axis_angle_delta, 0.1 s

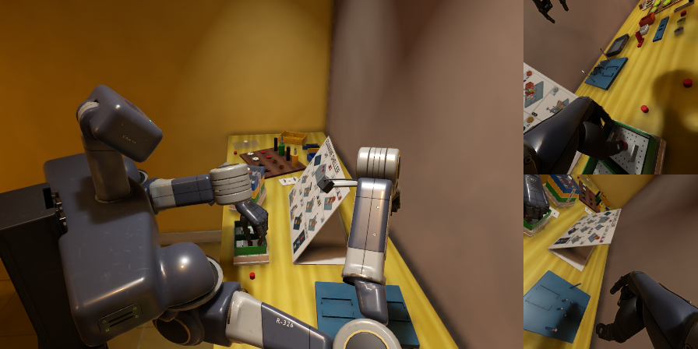R 534 -246 320, 16 -18 -97, 72 69 -1, 39, tips 15 9 124, 15 84 125, 6 43 74, -10 40 66, -22 39 60. L 431 136 82, 3 -7 -100, -36 93 -7, 18, tips 15 -22 126, 15 -66 126, 6 -43 74, -10 -40 66, -22 -40 59. Base. Camera -36 -644 795, 48 75 -46, 84 -55 -2

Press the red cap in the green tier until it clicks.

right position: -0.1 0.2 0.1; rotation: -0.12 -0.97 0.19 0.1; gripper: 3.9; thumb: 0.0 -0.1 0.0; index: 0.0 -0.1 0.0; middle: 0.0 0.0 0.0; ring: 0.0 0.0 0.0; little: 0.0 0.0 0.0
left position: -0.1 0.1 1.0; rotation: -0.84 -0.53 0.07 0.7; gripper: 2.5; thumb: -0.1 0.6 0.0; index: 0.0 0.0 0.0; middle: 0.0 0.0 0.0; little: 0.0 0.0 0.0
base: 0.0 0.0 0.0
